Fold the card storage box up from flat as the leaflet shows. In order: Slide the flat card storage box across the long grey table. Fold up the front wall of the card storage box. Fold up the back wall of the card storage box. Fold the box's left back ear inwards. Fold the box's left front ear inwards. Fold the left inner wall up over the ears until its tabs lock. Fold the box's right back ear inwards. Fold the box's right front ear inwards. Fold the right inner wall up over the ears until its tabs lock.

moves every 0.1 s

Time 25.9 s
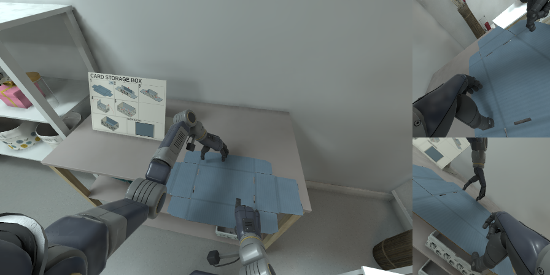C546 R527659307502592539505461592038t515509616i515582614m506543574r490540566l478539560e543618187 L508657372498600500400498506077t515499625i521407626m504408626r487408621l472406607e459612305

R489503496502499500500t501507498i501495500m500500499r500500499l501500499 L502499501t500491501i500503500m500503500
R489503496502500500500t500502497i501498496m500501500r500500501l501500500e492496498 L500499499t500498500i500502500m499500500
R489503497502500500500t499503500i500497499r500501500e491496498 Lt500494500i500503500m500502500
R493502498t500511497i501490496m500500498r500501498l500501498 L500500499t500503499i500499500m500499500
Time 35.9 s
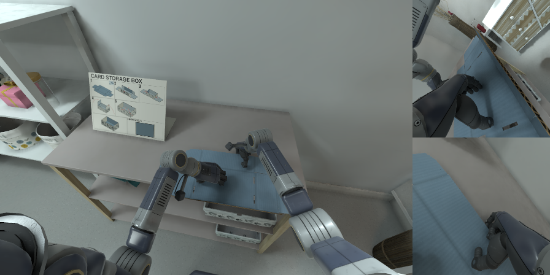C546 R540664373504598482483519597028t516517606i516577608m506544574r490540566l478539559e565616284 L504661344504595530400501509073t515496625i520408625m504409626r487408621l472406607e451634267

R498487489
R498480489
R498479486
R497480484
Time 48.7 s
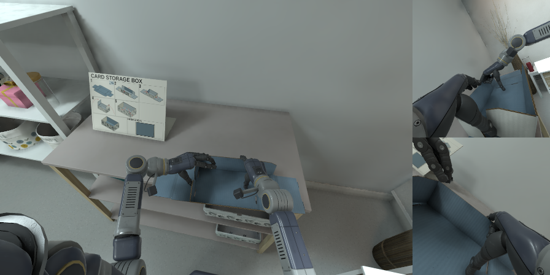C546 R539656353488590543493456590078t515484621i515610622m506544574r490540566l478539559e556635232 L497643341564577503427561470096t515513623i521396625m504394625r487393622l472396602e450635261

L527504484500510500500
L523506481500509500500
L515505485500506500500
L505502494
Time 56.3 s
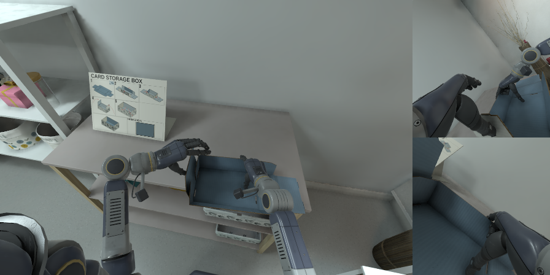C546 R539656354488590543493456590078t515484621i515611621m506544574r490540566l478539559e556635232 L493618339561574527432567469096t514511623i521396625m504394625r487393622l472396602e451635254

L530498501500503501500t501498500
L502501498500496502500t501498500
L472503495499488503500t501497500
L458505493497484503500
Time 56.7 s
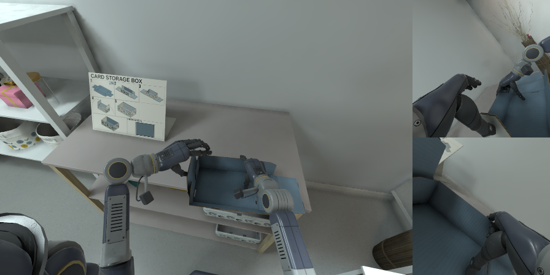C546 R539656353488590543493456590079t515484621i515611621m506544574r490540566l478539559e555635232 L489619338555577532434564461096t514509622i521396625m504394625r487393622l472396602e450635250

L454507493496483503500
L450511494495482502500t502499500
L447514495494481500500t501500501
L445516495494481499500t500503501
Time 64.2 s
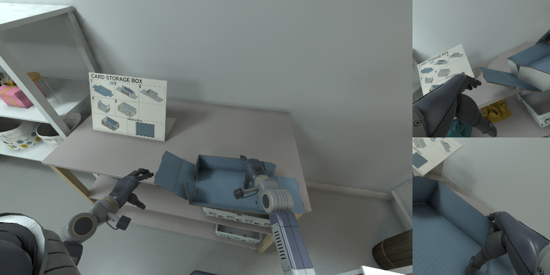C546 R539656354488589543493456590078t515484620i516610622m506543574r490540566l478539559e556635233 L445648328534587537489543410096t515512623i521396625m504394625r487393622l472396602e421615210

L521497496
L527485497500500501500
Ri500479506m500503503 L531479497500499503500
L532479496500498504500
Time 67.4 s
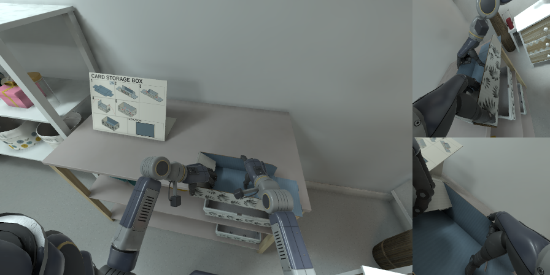C546 R539655354488589543494456589077t516485620i514610621m506543574r490540566l478539559e556635233 L496653334510599507405512471063t521490628i520416627m504406626r487405622l473404606e444635258

Rt499499500 L507509511496524496500i500509500
Ri503481506 L506505507498514498500t495481496i500508499m500505499r500505500l500504502e487494525
Lt495483494i500508497m500509498r500504500l500507503
Rt498500500m500503504 L503501503t494497497i500494499m500502499r500501500l500499500
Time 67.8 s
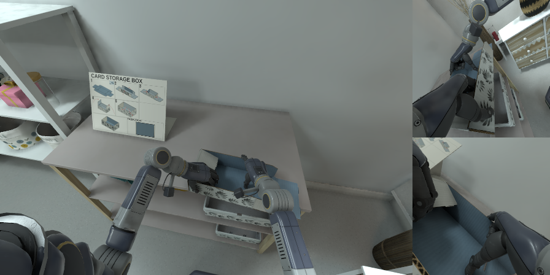C546 R540655354488589543494456590078t516484621i513612621m507543574r490540566l478539559e556635233 L497655335513599502402514488044t523479626i520427625m504414625r487408622l472407608e439633267

Ri504480507 Lt493505499i500487500m500497500
Lt492511500i500485501m500493501r500498500
Rt498500499i505479507m499503503 Lt493512500i500490500r500498500
Lt493511500i500494500m500497500
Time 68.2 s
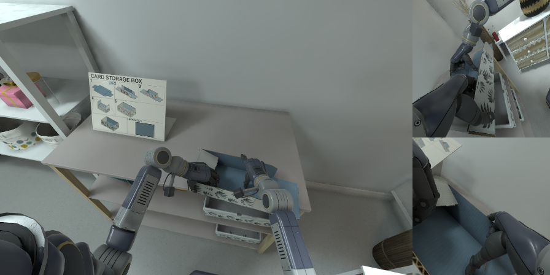C546 R539655354488589543494456590079t515484620i514613620m506543575r490540566l478539559e555635233 L497655335514599502402514488066t521490626i520410626m504408625r487406622l473404607e438633268

Lt494509500i500496500m500498500
L499500502500500500500m500498500r500499500
Rt499500500m500504503 Lt495505499i500498500
hold
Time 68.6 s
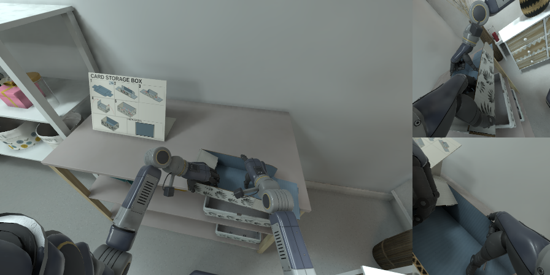C546 R539655354488589543494456590078t514485620i515613620m506543574r490540566l478539559e555635232 L497655335514599502402514488075t519497625i521407626m504406625r487405622l473404607e438633268

L500500502500501500500t496498499i500503500m500503500l499501500
L499501504500504500500t497494500i500505500m500504500r500501500
L497502505500507501500t497491500i500507500m500506500
L497503506500509501500l500502501
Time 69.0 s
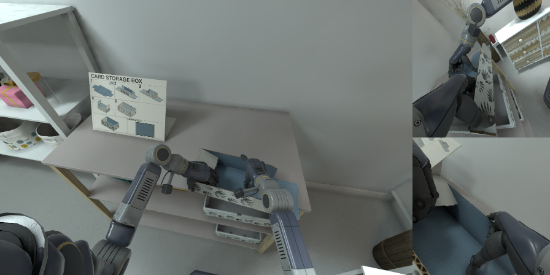C546 R540655354488589543494456590079t514485620i515613620m506544574r490540566l478539559e555635233 L496655336514599501401514496067t520494625i520413626m504411625r487405622l473407608e437632270

L497504506500509500500t495490499i500506499m500505499l500502501
Rt500499500 L497504506500509500500
L498504506500510500500t495490499i500505499m500506500r500501500l500501500
L498505507499510500500
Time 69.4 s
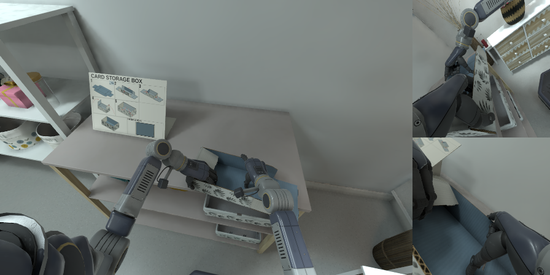C546 R540655354488589543495456590079t515484620i515614620m506544574r490540566l478539559e555635233 L495656337514599500401514509057t522490624i520418625m504416625r487406622l473409609e435630276

Rm500503504 L498505506499509500500t494488499i501506500m500506500l500501500
L498506505499507500500r500501500
L498506504500506499500t493488499i502508500m500505500
L497506503
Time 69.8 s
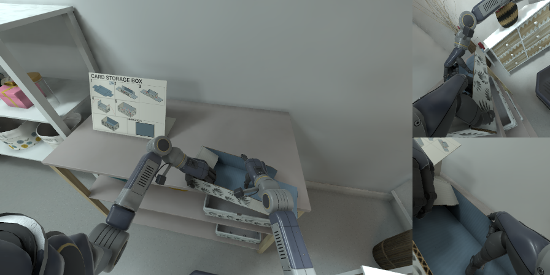C546 R540655354488589543495456590080t515484620i514614620m506543575r490540566l478539559e555635233 L494656339514599499402514514049t524485624i519420625m504422625r487407622l473411609e434629280

Ri505477508 L496507504499505500500t492487499i502510500m500505500r500501500
L496508504499506500500
L495508504i502511500m500504500
L495508504499506500500r500501500
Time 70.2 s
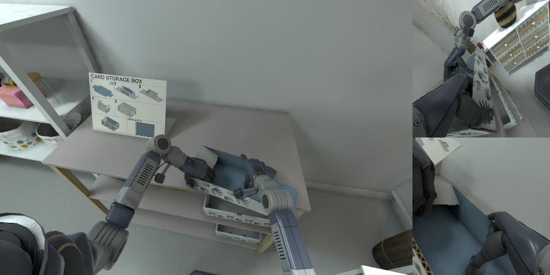C546 R539655354488589543495456590080t515484620i514615619m506543575r490540566l478539559e555635233 L493656340513599499402513516042t524482624i519422625m504427625r487408622l473411609e433628281

Rr501500501 L494509504i502513500
L494509503
Rt499501500r501501501 L494509503500505499500
Rm501504503 L493509503
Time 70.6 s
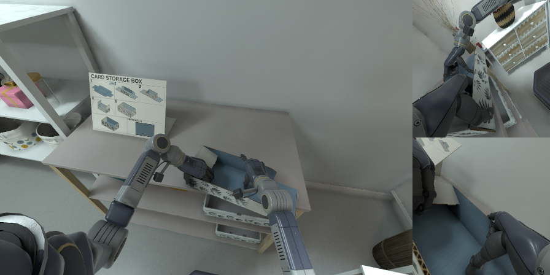C546 R539655354488589543495456590080t515484620i514615619m506543574r491539565l479539559e555635233 L492656340513599499402513517038t524480624i519425625m504428625r487408622l473411609e433628282

L493508503499505499500
Rt499500500i506476508r500502502 L493508503
Rr499502502 L493508503
Rm500504504 L492508503t493493499i502510499m500501500r500501500l500499500
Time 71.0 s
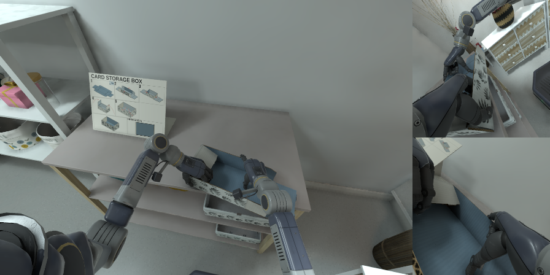C546 R539655354489589544494456589080t515484620i514615619m506544574r491540565l479539559e555635233 L491656340513599499402513518035t523477624i519426625m504428625r487408622l472410609e433628282

Rr499502503 L492508503t493492499
Ri507477508 L492507503
L492507503
Rr499502504 Lt494494499i502511499m500502499r500502500
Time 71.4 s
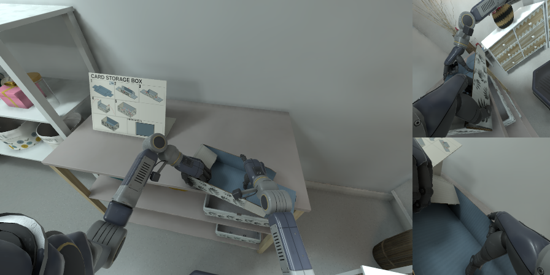C546 R539656353489589543495456590080t515484620i514615619m506544574r490539565l479539559e555635232 L490656340513599499402513518031t522473623i519426625m504428625r487409622l471408608e432628281

Ri507476509r499503504 Lt495493498
Lt495492498i502513498m500503499r500502500
Rr500503504
Rm500503503 Lt495492498i502514498r500502500
Lt495491498r500502500
Rt498500500m500502503
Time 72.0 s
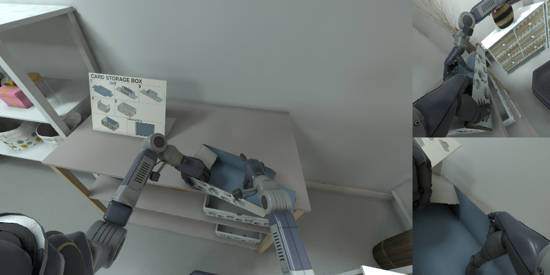C546 R539656353489589543495456590082t515484620i515619617m506544575r490540566l478539559e555635232 L489656340513599499402513518026t522469622i519427625m504428624r487413622l471408608e432628281

Rr500503503 Lt495490498i502515498m500504500r500503500
Lt495489497i502516497m500504499
Rm501502502
Rr500503504 Lt495488496i502518497m500506498r500503500
hold
R499515500 Lt495487496i502518497r500504500
Rr500504504
Lt495486496i502519496m500506499
Rm500502501
Lt495485495i502521496r500504500l501502501
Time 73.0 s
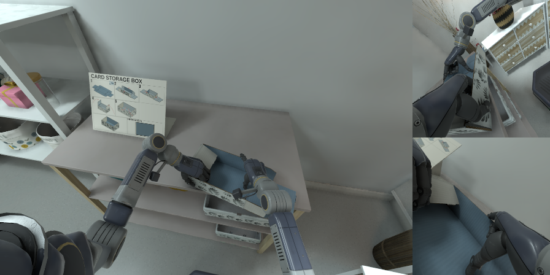C546 R539656353489589543495456590083t515484620i515619617m507544575r490540565l478539559e555635232 L489656340514599498403514518018t523463620i519428625m505432624r487415622l472409608e432628281

Rm500501501 Lt495484494i502522495m499506498
Rt498501500
Lt495484493i502523494m499507498r500504499l501503501
Rr500504505 Lt495484493i502524494r500505499
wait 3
Rt498500500
Rm499500501
L495505502
Rm499500500r500504506
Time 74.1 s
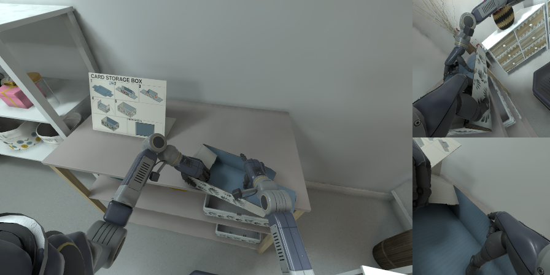C546 R539656353489589544495456590082t515484620i515619617m506544575r490540566l478539559e555635232 L490656340514599498403515518011t525458618i519430625m505433624r487416621l472410609e432628281

hold
Rm500500499
Rm501500499
hold
hold
hold
hold
hold
Rr500505505
hold
hold
hold
Rr500505506
hold
hold
hold
hold
hold
hold
Rr500506506
hold
hold
Rt499500500
hold
hold
hold
Rr500505507
hold
hold
hold
hold
Rr499506506
hold
hold
hold
hold
Rr500506507
hold
hold
hold
hold
hold
hold
Ri505472510
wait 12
Ri506474510
hold
hold
R499516500t499500500 L495503501i501520495m500506498r500505500l500501500
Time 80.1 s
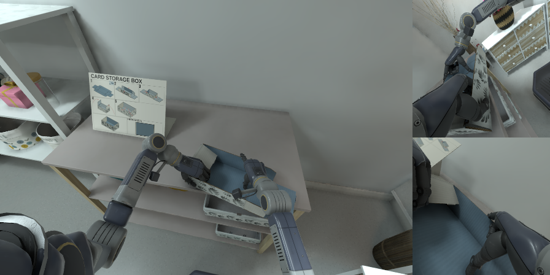C546 R539656353489589544496456590083t515484620i515620617m506544574r490540566l479539559e555635232 L490656340514599498403515518011t525458618i519430625m505433624r487416621l472410609e432628281

R499517500 L495501501t493495500i501516498m499500500r500501501l500499500
Ri506471511 L494496500t492518508i501492503m499482503r500493501l501497499
L494489499t491546507i501472501m499465502r500482501l499486494
Rr500506506 L495477498t491551502i502467498
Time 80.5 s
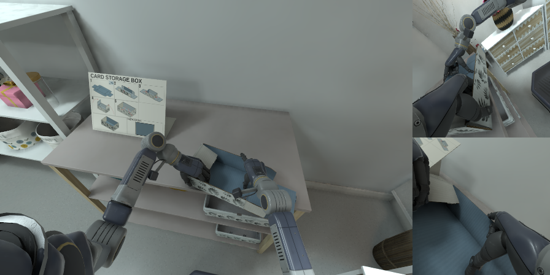C546 R539656353489590543496456590085t515482619i515619617m506544574r490540567l479539559e555635232 L489653339514599497403514518060t520486627i517411627m504409627r487404623l472402606e433627281

L496464499t492544494i503472495m500478499r500487499l500489495
L497457501t494530490i504482494m500490498r500492498l501494496
L496453503500501500500t496516494i503496499l500497498
Rr500505505 L489453507499496499500i501502501l500499499e489486518
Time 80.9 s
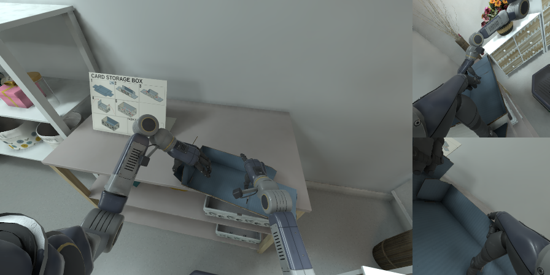C546 R539656353489590543495456590085t512481618i516619618m506544574r490541567l479539559e555635232 L486634340514599498403514520096t513523618i522391623m504394625r487394621l473397603e430624288

Rt502503502r500504505 L478456512498489497500t499500500i500503501r500499500e486488513
R499517498t504504502 L463466518497479495500t501492503e485494501
Ri504473510 L452476523496471493500t502490504
Rt505504503 L448484524496468492500t502491504
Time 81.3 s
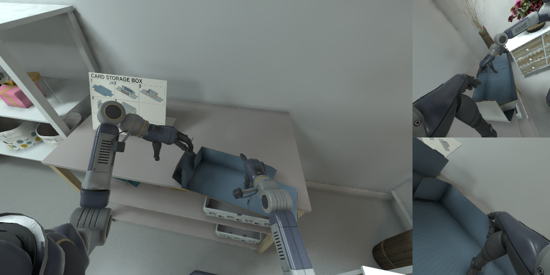C546 R539656353489590543494456590085t512481618i516618618m506544574r491542568l479539559e556635232 L469620349524597500404523484096t514515622i521394624m503394625r487393621l473399604e424621289

L450492523497468492500l499497498
Rt505503502r499503504 L453505521498468491500
Rt506503502 L456518518499468490500
Rr499503503 L460527516499469491500
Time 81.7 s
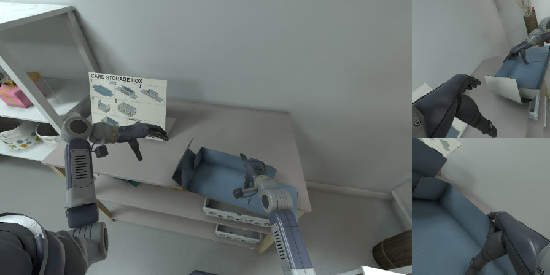C546 R539656354489590543494456590086t513480618i517618618m506544574r490541568l479539559e556635232 L448623358536593512428535440096t515513623i521394624m503394625r487393621l473399604e424625279

L464533514499471491500
Ri502473510r500503503 L471544513500473492500
Rt505503502i502473509r500502503 L478550511500477494500
L489534506500487497500
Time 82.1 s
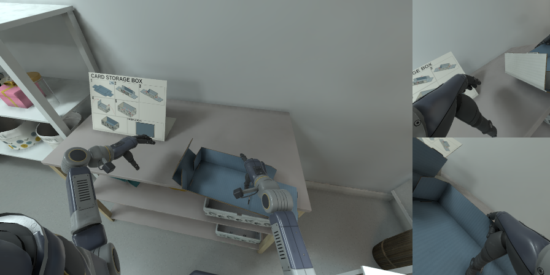C546 R540656354489590543494456590085t514480619i517617618m506544574r490541567l479539559e556635233 L435642364540588525460541418096t515513623i521394624m503394625r487393621l473399604e433632267

Ri501473510r500502502 L498512502
Rr500502502 L502501501500500501500
hold
L504500499500499501500t500499500i500502501m501501500r500502500l499498499
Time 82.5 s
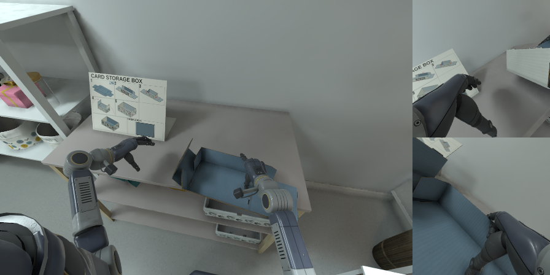C546 R539656354489589543494456590086t515480619i516618618m506543574r490541567l479539559e556635233 L435643364539588526461541418096t515513623i521394624m504394625r487393621l473399604e434632266

Ri501473509 L513501491501494503500t500497501m501502500
Rm499500501r499502502 L523502482501489505500t500496501i500504501m500504500r500504500l499500500
L528501477502487505500
Rr499501502 L528501477502487505500t500495501i500504501m500505501r500504500l500502501
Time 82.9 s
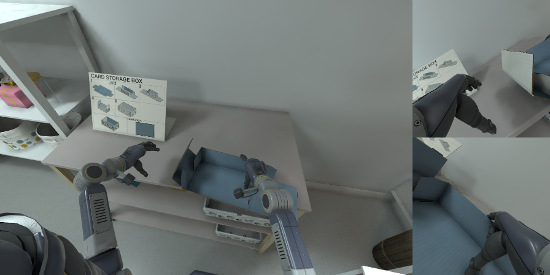C546 R539656354489590543494456590083t515481619i516614620m506543574r490541566l479539559e556635233 L444644356528590533472541413095t515508624i521398625m504398625r487397621l472401605e446635254

L527502477501487506500t500494502m500502501r500503500
L527502478501487506500t500488502i500506501m500503500r500505500l500501501
Rt503503501 L527502478502486505500t500497501i500501501m500501500e536488456
Ri500477507r500502502 L526502480502487505500t500487501i500506501m500504500
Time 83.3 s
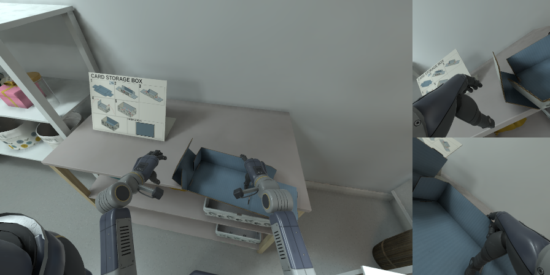C546 R540656354489590543494456590082t516481619i516614620m506543574r490540566l478539559e556635233 L455644346513591540488541410084t515500626i521402626m504401625r487402621l473402606e462632235

Rt502503501m501501501 L515501488501493504500t501475500i499513501m500507500e513490474
L505501497t501466498i499518501m500510500e494498490
Ri500478507 L500502501500500500500t500512498i500495499m500499500e487502497
Rt501502501 Li501489498m500496500e486502498
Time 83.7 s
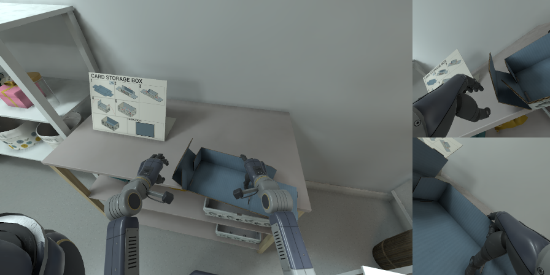C546 R539656354489589543494456589081t516482619i515614620m506543574r490540566l478539559e556635233 L458644344509591541490542410061t516484626i521411627m504406626r487403621l473402606e463630228

Rm500502501r500501502 Le487501499
L501500501e487501499
L502501499500499501500t500501499i500501500m500502500r500503500l500501500e489500496
Rt501502501 L511502491500494503500t500495501i500503501m500502500l500502501
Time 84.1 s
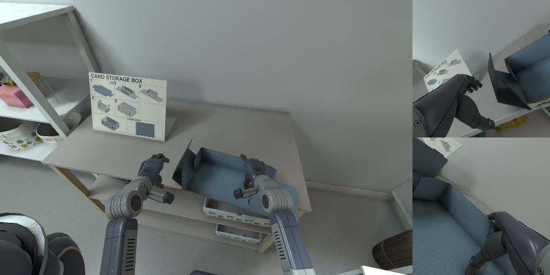C546 R539656354489589543494456589082t515482619i515614620m506543574r490540567l478539559e556635233 L459645344507591541492542410082t515501625i521404626m504404625r487404621l473403606e458630226

Rm500501502 L522502484501489504500t500499500i500502500r500502500l500499500
Rr500502501 L525501486501490503500t500493501i500504500m500502500l500501501e512487477
L523501491500494501500t500502499i500500499m500501500l500501500e506492487
Rt501502501m500502502 L520501495500497500500t500496500i500501500m500502500l500501501e501496493
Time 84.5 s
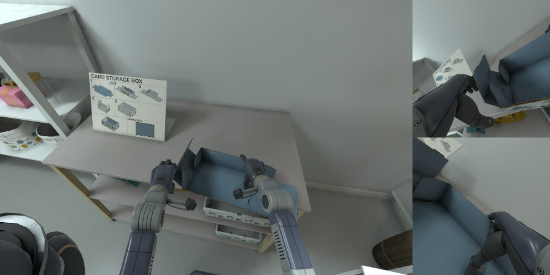C546 R539656354489589543493456589081t515482619i515614620m506543574r490541566l479539559e555635233 L468645338500591542502542409076t515498625i521407625m504406625r487405621l473405607e461626217

Rt500502501r500501501 L519499497500498500500t500504499i500498500m500499500e499499497
Ri502477507 L520497497m500499500l500501501e499500499
L520496498i500498500m500499500l500500501e497501501
L518497502500502500500e494505507
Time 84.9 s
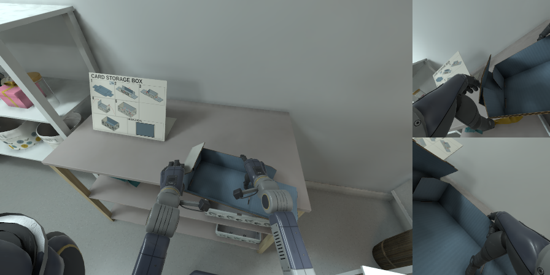C546 R539656354489589543493456589081t515483619i515613620m507543574r490541566l479539559e555635233 L477643337499590543503543410080t515501624i521405626m504406625r487405621l473405607e461625217

Ri502478507 L515499507500505500500e492508512
Rm499502503 L514501510500506500500
L514502511499507500500t500499500
Rr499500501 L514502510499509501500i501501500
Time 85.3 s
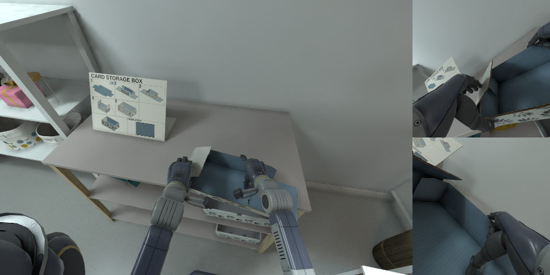C546 R539656354489589543494456589081t515483619i515613620m506543575r490541566l479539559e555635233 L483643340503591542494542410082t514502624i520405626m504406625r487405621l472405606e457629223

Ri502478507 L515503509499510502500
L515505507498512504500
Rr500500501 L514505505498513506500t502497501
L509504503499508504500
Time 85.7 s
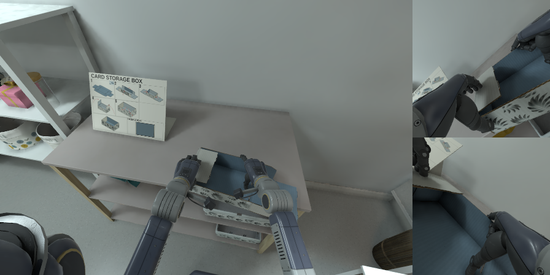C546 R539656354489589543494456589080t515483619i516613620m506543575r490540566l478539559e555635233 L489645342504592540475540412082t514503624i521406625m504406625r487405621l472405606e453632230

hold
Rt500502501 Lt503496501
L501502502500500500500
Rm501503502 Lt503496501
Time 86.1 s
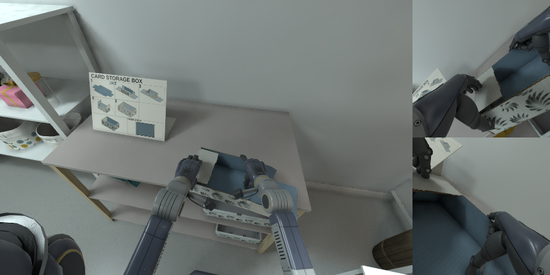C546 R539656354489589543494456589080t515483619i516613620m506543575r490540567l478539559e555635233 L489645343504592540474540412081t515502625i521406625m504405625r487405621l472405606e453632231

Li501500499
Rr501501500 Lt501496501i500502500m500501500r500506500l500504502
Rt500502501 Lt500492501i500504501m500502500
Lt500490501i500505501m500503500l500504502
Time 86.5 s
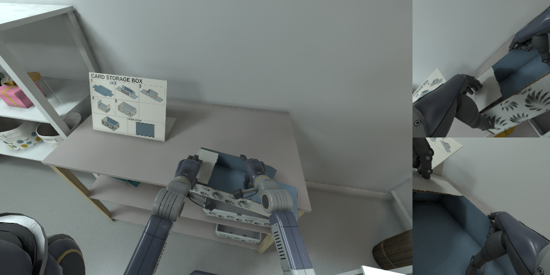C546 R539656354488589543493456589081t514483619i514613620m507544574r491540566l479539559e556635233 L489645343504592540474540412078t514499625i521407626m504406625r487410621l472408608e453632231

Lt501493501i500503501m500502500
L500501501t501496500
Ri503478508 Lt501496500
Rr499500500
Rt501502501m499503503 Li500503500
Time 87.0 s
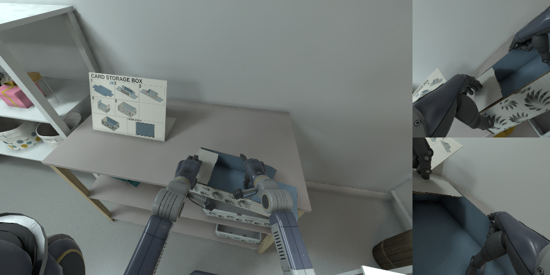C546 R539656354488589543493456589082t514483619i514617619m507544574r490540566l479539559e555635233 L489645342504592540474540412076t515498625i521407626m504407625r487411621l472409609e453632230

Lt501495500m500502500l500501500
Ri503475509 Lt501497500i500502500m500501500
L500502501499502500500t501498500i500501500r500501500
L498503499499512501500t500499500
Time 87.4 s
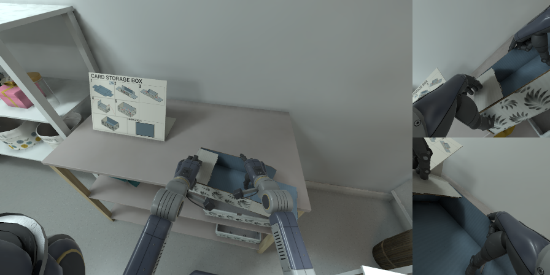C546 R539656354488589544494456589082t515483619i516617619m506544574r490540566l478539559e555635233 L489645342506592539471539413076t515498625i521408626m504406625r487411621l473410609e453632230

L495503497500521502500t501500500i500500499
L493503498500526502500i500501500r500501500l500501500
L491502500498528502500
Rm501503503 L490502502497530501500t499500500r500501500
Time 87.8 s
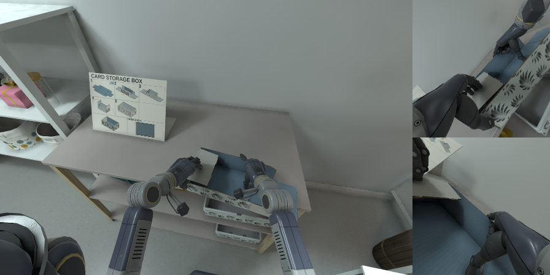C546 R539656354488589544494455589082t515483619i516617619m506544574r490540566l478539559e555635233 L485646341518592534438538431077t516498625i521408626m503405625r487412621l473411609e452633234

Rr501500501 L490502502497532500500t499501500i500499500m501501500r500493500l500493498
L490502501497532501500t499502500i500497500m501500500
Rm500503504 L490502500497532501500
L494501501497521501500
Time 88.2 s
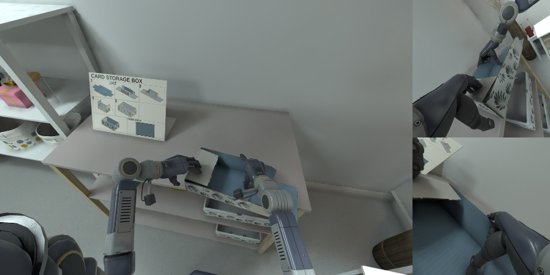C546 R539656354488589544493455589082t514483619i515617619m507543574r491540567l479539559e555635232 L482646341531593520413536465081t515500625i521405625m504404625r487406621l472404607e449635253

L498501501498508501500m500502501
Rt502501501
Rr499500500 Li500501500m500503501
R501501501500500500500 L501500501500500500500
